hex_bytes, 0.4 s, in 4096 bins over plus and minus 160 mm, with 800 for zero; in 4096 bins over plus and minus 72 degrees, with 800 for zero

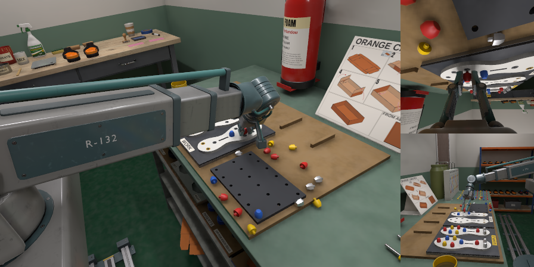R 94 463 712, -11 81 58, -98 0 -19, 17. Base. Camera 525, -7 54 84, 99 12 0

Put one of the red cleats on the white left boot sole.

830808839800800800FFD800800800
